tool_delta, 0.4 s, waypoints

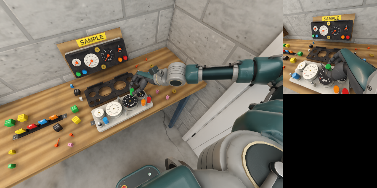R -43 476 354, -60 74 -30, -46 -1 89, 8, tips 16 31 124, 16 62 126, 6 45 63, -10 43 56, -22 42 51. Base. Camera 599, 0 82 57, 100 0 0

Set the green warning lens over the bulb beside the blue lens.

R600456603528500470492t501511497i501490497m500500500r500500500l501500500 B500500500
